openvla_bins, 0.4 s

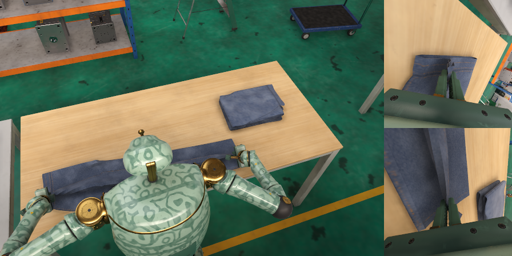R 232 141 1659, -22 -2 98, -23 -97 -7, 5. L -700 331 1490, -24 -1 97, -23 -97 -7, 7. Base. Camera 1437, 2 -62 -79

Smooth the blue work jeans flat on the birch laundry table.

129 133 132 138 125 130 16 128 132 130 138 125 129 15 128 128 128
